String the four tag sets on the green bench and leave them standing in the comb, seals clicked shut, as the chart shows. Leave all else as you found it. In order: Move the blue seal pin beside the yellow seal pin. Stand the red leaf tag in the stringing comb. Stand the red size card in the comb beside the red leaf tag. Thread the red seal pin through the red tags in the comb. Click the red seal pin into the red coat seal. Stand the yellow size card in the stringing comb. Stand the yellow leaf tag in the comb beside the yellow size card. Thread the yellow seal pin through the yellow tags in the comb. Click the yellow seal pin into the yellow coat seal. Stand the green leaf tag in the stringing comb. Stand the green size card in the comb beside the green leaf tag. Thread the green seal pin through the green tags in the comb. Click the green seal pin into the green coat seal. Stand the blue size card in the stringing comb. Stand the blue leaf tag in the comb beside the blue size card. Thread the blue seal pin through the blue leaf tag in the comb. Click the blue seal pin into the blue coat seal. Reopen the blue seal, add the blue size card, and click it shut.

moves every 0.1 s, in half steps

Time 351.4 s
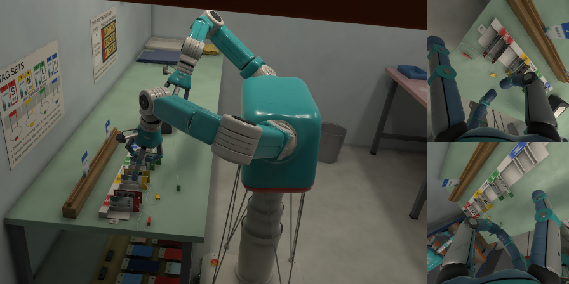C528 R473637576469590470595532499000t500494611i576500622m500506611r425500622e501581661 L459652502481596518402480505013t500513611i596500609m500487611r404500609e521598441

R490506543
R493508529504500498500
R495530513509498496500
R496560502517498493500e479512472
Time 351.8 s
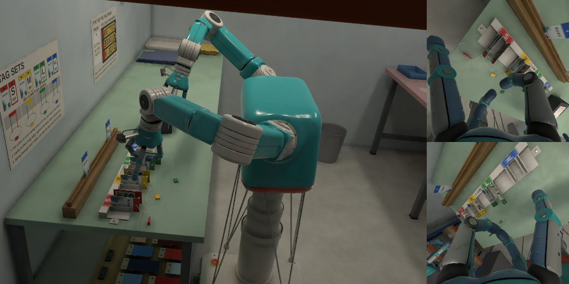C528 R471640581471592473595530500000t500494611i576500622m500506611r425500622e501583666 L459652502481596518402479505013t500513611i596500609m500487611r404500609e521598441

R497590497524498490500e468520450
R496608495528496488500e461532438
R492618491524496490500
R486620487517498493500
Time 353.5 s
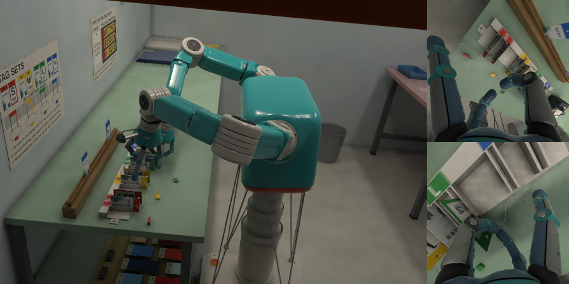C528 R463690576483599499598517510000t500494612i576500622m500506611r423500621e485606641 L459652501481596518402480505013t500513611i596500609m500487611r404500609e521598441

R498498496
R502498495
R502498490
R502496490m500487490
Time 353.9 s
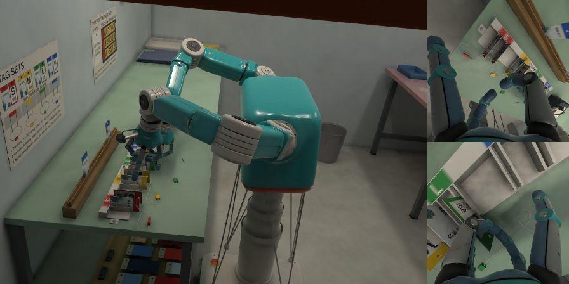C528 R463690574483599499598517510000t500496610i575500622m500504609r425500622e485607639 L459652501481596518402480505013t500513611i596500609m500487611r404500609e521598441

R502496490
R501496491
R501498493
R502498495500506500500
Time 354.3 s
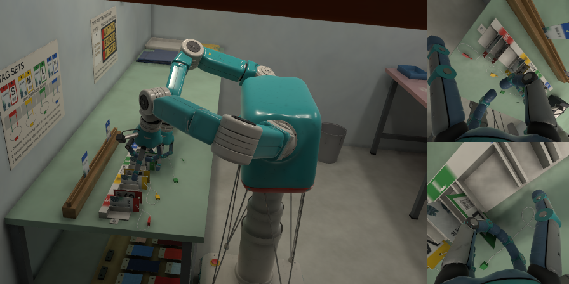C528 R463690573483599499598517510000t500496610i575500622m500504609r425500622e485607638 L459652501481596518402480505013t500513611i596500609m500487611r404500609e521598441

R504498494498514501500
R504496494496518502500t500505495i495500502m500493494r503500501
R503496492496516500500t500500499m500499499r504500501
R501498493497512499500i501500500m500501500r498500499
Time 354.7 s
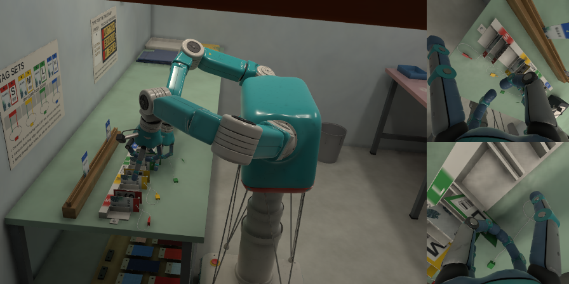C528 R463690571483599498599517497000t500494611i572500623m500504609r428500623e485607637 L459652502481596518402480505013t500513611i596500609m500487611r404500609e521598441

R500498496t500500499i508500497r493500497
Ri510500495r490500495
Rt500502498i510500495m500498498r491500495
Rt500505496i505500497m500493495r495500497
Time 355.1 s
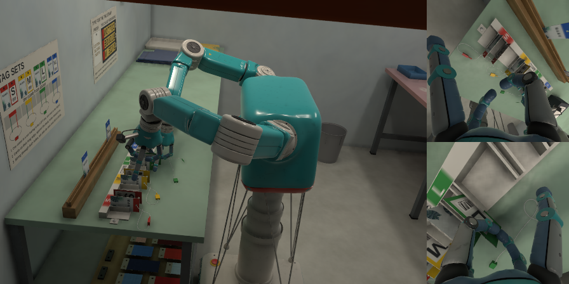C528 R463690571483599498599517496000t500494610i583500618m500505609r418500618e485607636 L459652502481596518402480505013t500513611i596500609m500487611r404500609e521598441

Rt500505497i499500501m500495497r501500501
Ri496500502r504500503
R502494499498500505500t500504498i495500503m500496498r506500503 L499502513500498496500
R500490500495500513500t500503498m500496498r503500501e506480504 L495510539503498481500
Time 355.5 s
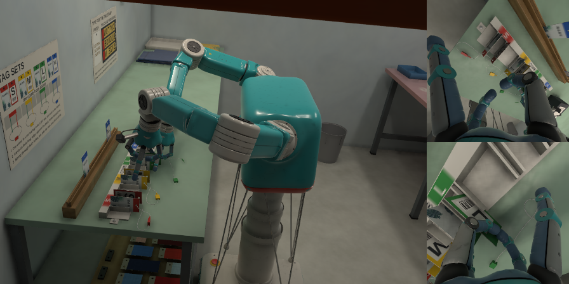C528 R463689571481598497598519496000t500495611i579500620m500505609r422500621e485606636 L459653504484597518402483504013t500513611i596500609m500487611r404500609e520598442

R496486500490498522500r501500500e509470507 L490522569503498466500
R493482499486496530500t500503498i500500499m500496498 L485532593505498455500
R494482500485494532500i501500499r498500499 L483536605507498449500
R494482500484492533500i503500498r497500499 L483538609506498448500
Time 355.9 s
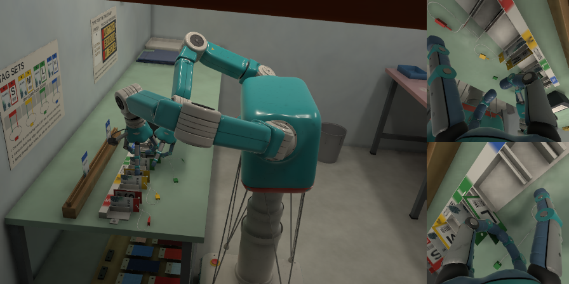C528 R461686570460591486592540496000t500495611i579500620m500505610r421500620e487600638 L456660524518596522402518502013t500513611i596500609m500487611r404500609e499599458

R492482501484492535500m500497499r497500498 L484538611506498448500
R492484501486492534500m500496498r498500499 L484538611507496449500
R491486499487490531500 L483538605506496452500
R493486499488490529500t500504497i499500501m500495497r501500501 L486534595505498455500
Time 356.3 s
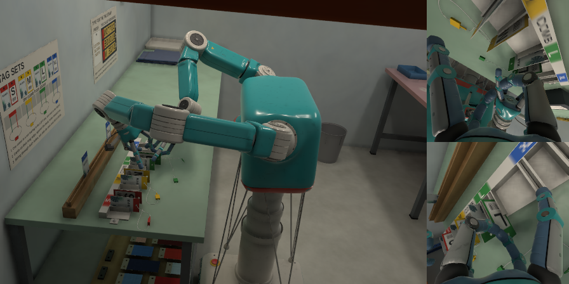C528 R459683570443578475581558497000t500495611i581500619m500505610r419500619e487599642 L453668545549583527413550502013t500513611i596500609m500487611r404500609e480612484

R494486500488490529500t500505496i497500502m500494496r504500502 L487530588506498458500
R496488500491490525500i496500502m500493496 L489526576505496465500
R496490500493492518500t500506496m500493495 L491522560504498472500
R497492499496496510500i497500501r503500501e498506505 L496510532502498484500
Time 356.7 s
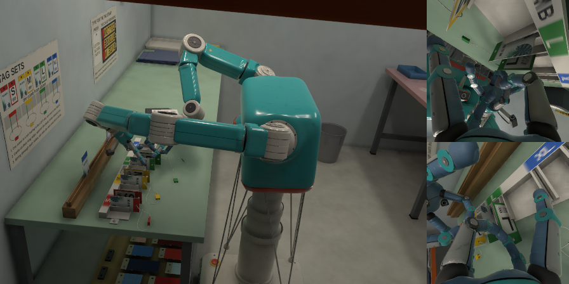C528 R457681570432564465569572497000t500495611i577500621m500504610r422500621e486604646 L451674564570564530432573503013t500513611i596500609m500487611r404500609e476628510

R500496500t500502499i496500501m500498499r504500502e500500496 L500502511
Ri502500499r498500499
Ri506500497m500498499r494500497
Rt500502498i509500496r492500496
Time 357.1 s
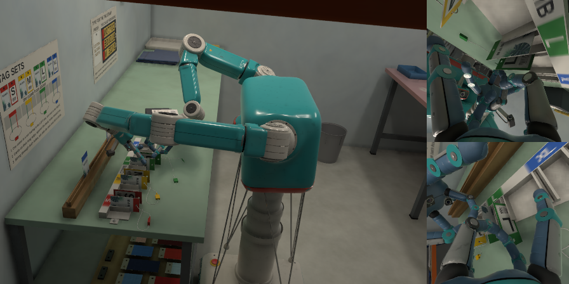C528 R457681570431563465569573497000t500495612i577500621m500505610r422500621e486603646 L451674564571564530432574503013t500513611i596500609m500487611r404500609e476630513

Ri507500496m500498499r493500496
Rt500501498i505500497 L501496497
Ri503500498m500499499r497500498
hold
Ri502500499 L502496499
hold
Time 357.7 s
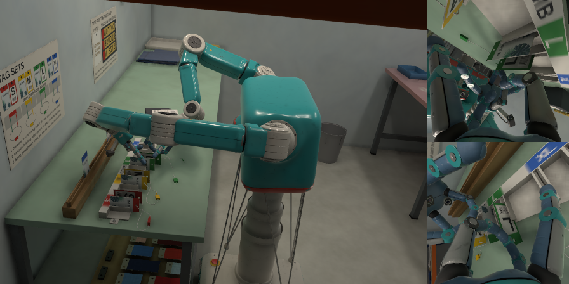C528 R457681570431563465569573497000t500494611i586500616m500505610r415500616e486603646 L451674564570564531432573502013t500513611i596500609m500487611r404500609e476629512

hold
R504492505r499500500
R511488511
R521486515506496493500t500499499i502500499m500501500r497500498
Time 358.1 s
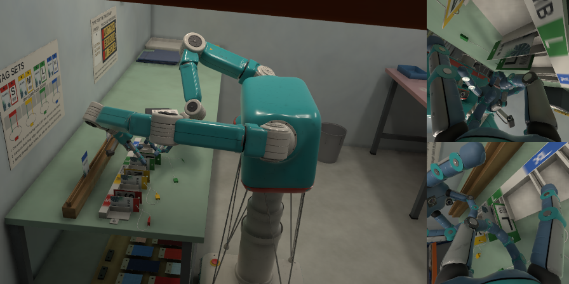C528 R458680571431563465569573497000t500494611i587500616m500505610r413500616e486602647 L451674564570564531432573502013t500513611i596500609m500487611r404500609e476629512

R531488517515492483500t500495500i507500495m500506501r494500495
R539494516521488474500t500492500i509500493m500509501r491500493e523444499
R546500515526484465500e529438488
R547500515528482462500r495500496e531440480
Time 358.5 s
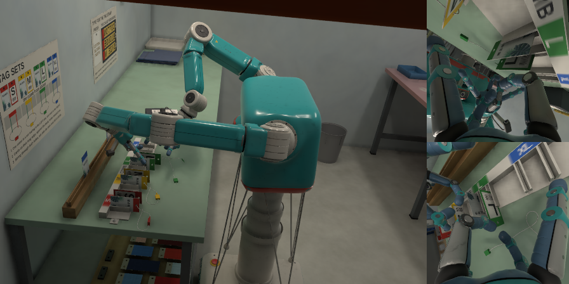C528 R468680575451582472582555517012t500487611i595500610m500513611r405500609e491592647 L451674564570564531432573502013t500513611i596500609m500487611r404500609e476629512

R546502515528482462500
R545502514528482462500t500501500m500500501
R547502513528482462500t500501500
R549502512528482462500m500499500
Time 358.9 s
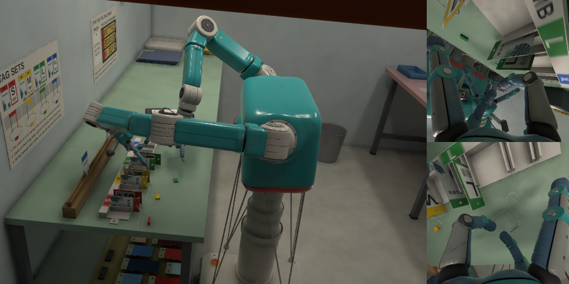C528 R476681578475595484589529535013t500487611i596500609m500514612r404500609e495584643 L451674564570564531432573502013t500513611i596500609m500487611r404500609e476629512

R549504514528482462500
R541502511522486469500
R529502507517490478500
R517500504
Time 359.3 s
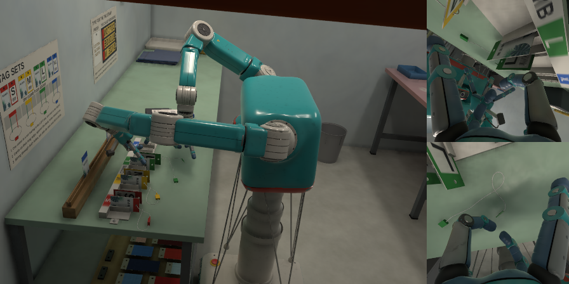C528 R486682581499600500588501547012t500487611i596500609m500513611r404500609e492589642 L451674564570564531432573502013t500513611i596500609m500487611r404500609e476629512

R507498501503498497500
hold
hold
R499530507500502500500
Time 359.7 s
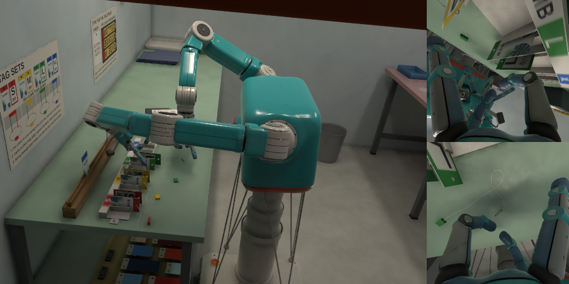C528 R486683581500600500588500547012t500487611i596500609m500513611r404500609e492590642 L451674564570564531432573502013t500513611i596500609m500487611r404500609e476629512

R498562512500504500500
R500562511500504500500
R501546508
R502530506
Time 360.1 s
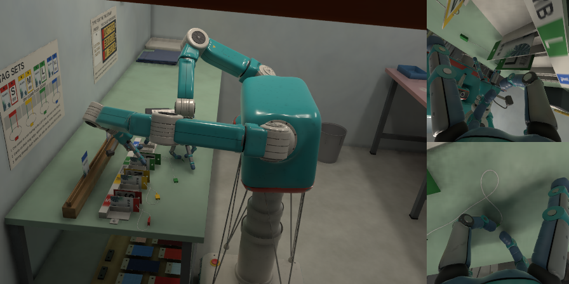C528 R485695584500600500589500546012t500487611i596500609m500513611r404500609e488596640 L451674564570564531432573502013t500513611i596500609m500487611r404500609e476629512

R503518501
R502508499
hold
hold
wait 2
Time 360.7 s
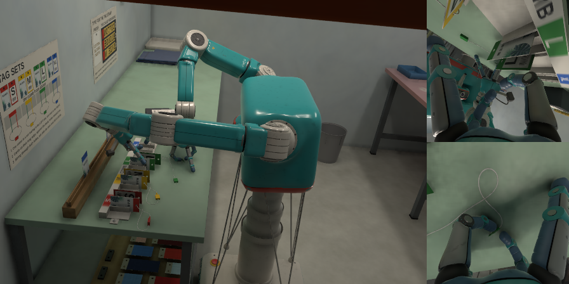C528 R485697584500600500589500545012t500487611i596500609m500513611r404500609e488598639 L451674564570564531432573502013t500513611i596500609m500487611r404500609e476629512

Rm500501500
Rt500499501
hold
R500500500
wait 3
Rt500503501m500496500
Rt500504500
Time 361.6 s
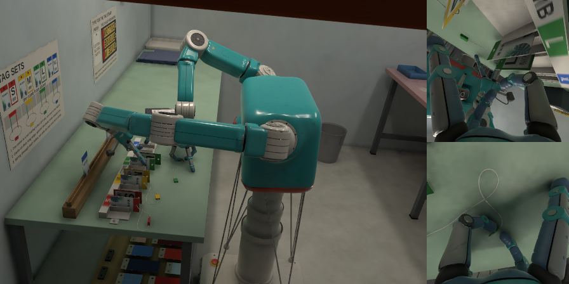C528 R485697583500600500589500546011t500488611i596500609m500513611r404500609e488598639 L451674564570564531432573502013t500513611i596500609m500487611r404500609e476629512

Rt500504500m500495500
R502500499t500504500m500495500
Rt500504501
Rt500504501m500496501
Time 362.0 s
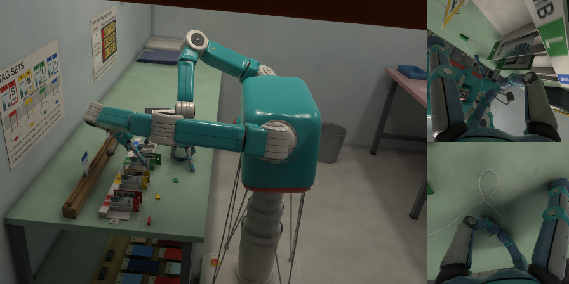C528 R485697583500600500589500545001t500494610i596500609m500507611r404500609e488598639 L451674564570564531432573502013t500513611i596500609m500487611r404500609e476629512

Rt500499500m500499500
Rt500501498i499500501m500496497r501500501
Ri495500504m500495495r503500503
Rt500503498m500495497r504500504
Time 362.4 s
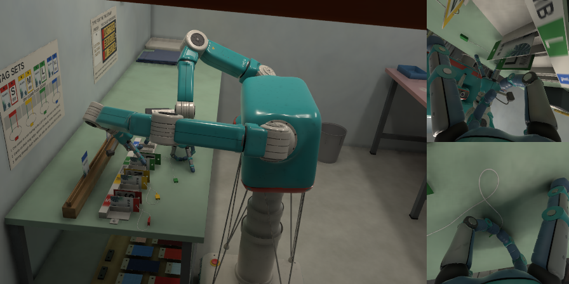C528 R485697583500600500589500545000t500494610i595500609m500507610r404500609e488598639 L451674564570564531432573502013t500513611i596500609m500487611r404500609e476629512

Ri495500504r505500504
Ri495500504
Ri495500504m500496498
R500498500t500503498i495500504r503500502
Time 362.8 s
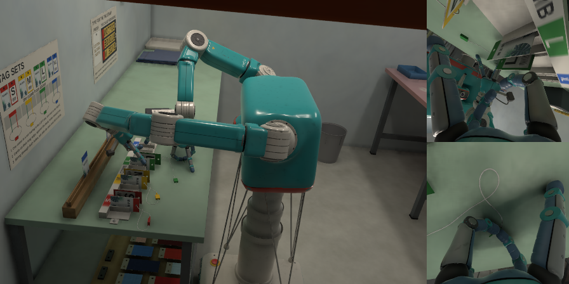C528 R485697583500600500589500546000t500494610i592500612m500506610r408500612e488598639 L451674564570564531432573502013t500513611i596500609m500487611r404500609e476629512

R500492500
R498484501501502502500t500504497i495500504m500494496r504500503
R490474496500508504500t500505496i495500504m500493495r503500502
R474470489497518508500r502500501
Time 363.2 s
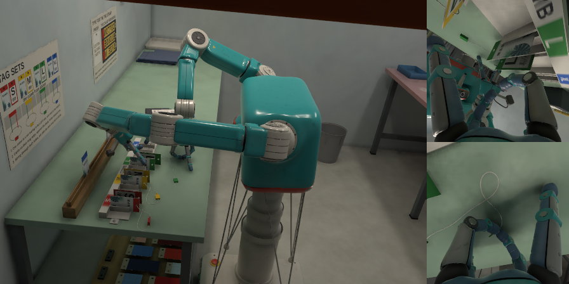C528 R484694583499600500590501543000t500494610i587500616m500506610r414500617e489596639 L451674564570564531432573502013t500513611i596500609m500487611r404500609e476629512

R441474477495538515500
R416482466494554522500
R427490470495546519500
R450494480497530514500
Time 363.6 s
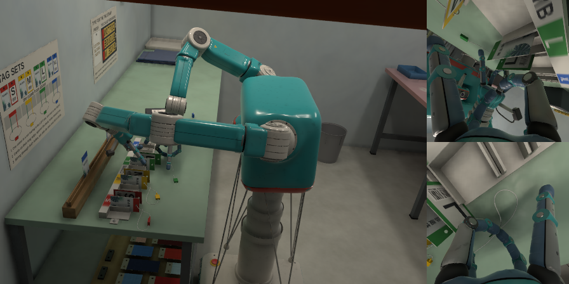C528 R469691577486599498598514512000t500494610i585500618m500506610r418500620e490595634 L451674563570564531432573502013t500513611i596500609m500487611r404500609e476629512

R476496490499516509500
R494498496r497500498
hold
hold
R503498501
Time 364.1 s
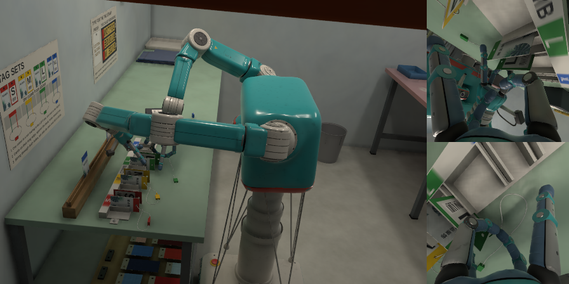C528 R465691576482598499598518505000t500494610i585500618m500506610r419500620e490595632 L451674564570564531432573502013t500513611i596500609m500487611r404500609e476629512

hold
R500496500t500508494m500489492
R496496500t500510492m500487489
R491496499m500486489
R490496498
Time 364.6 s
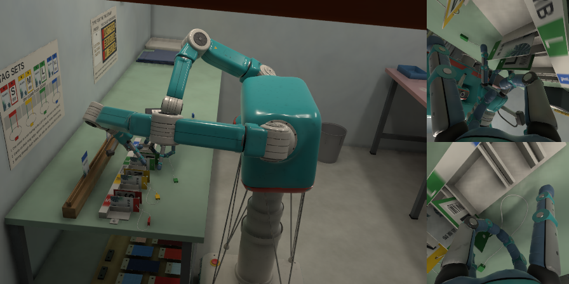C528 R465691576482598499598518505000t500495610i585500618m500506610r418500620e490595632 L451674564570564531432573502013t500513611i596500609m500487611r404500609e476629512

R492496497
hold
R502496495
R502496490
